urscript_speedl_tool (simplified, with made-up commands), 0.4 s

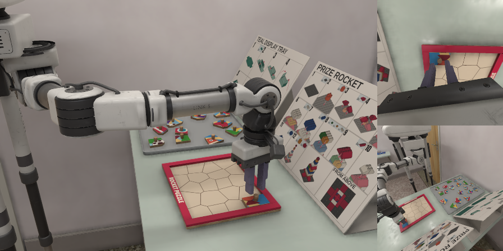R 145 472 706, 0 100 -1, -87 0 -49, 24. Base. Camera 526, -1 41 91, 100 2 0

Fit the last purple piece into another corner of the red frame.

speedl(in_tool([-0.174, 0.028, -0.038, 0.00, 0.00, -0.17]), a=5)
rq_move(200)
set_base([0.000, 0.000, 0.000])
